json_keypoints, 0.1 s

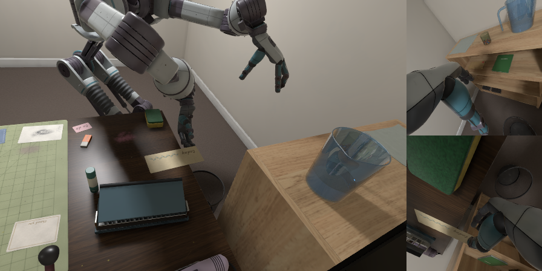R 636 -324 3, 62 -78 1, 2 0 -100, 30, tips 21 33 154, 30 83 154, 6 83 155. L 821 -158 269, 0 0 -100, -100 0 0, 119, tips 22 14 152, 30 -130 154, 6 -130 154. Camera 828 -983 606, -16 76 -63, 92 35 18
{"right": {"points": [560.9, -229.8, 2.6, 635.4, -323.7, 28.2, 636.2, -323.5, -21.4], "thumb": [21.2, 33.0, 153.6], "index": [30.0, 82.8, 154.3], "middle": [5.7, 83.3, 154.6]}, "left": {"points": [821.3, -158.3, 388.6, 751.7, -158.2, 268.7, 890.7, -158.2, 268.5], "thumb": [21.5, 13.6, 151.9], "index": [29.9, -129.7, 153.6], "middle": [5.8, -130.2, 154.5]}}

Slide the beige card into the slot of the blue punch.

{"right": {"points": [562.0, -237.3, 1.7, 636.4, -331.2, 24.3, 637.2, -331.0, -19.5], "thumb": [21.2, 39.0, 153.6], "index": [30.0, 79.8, 154.3], "middle": [5.7, 79.3, 154.6]}, "left": {"points": [821.1, -158.1, 388.9, 751.5, -158.0, 268.9, 890.5, -158.0, 268.8]}}
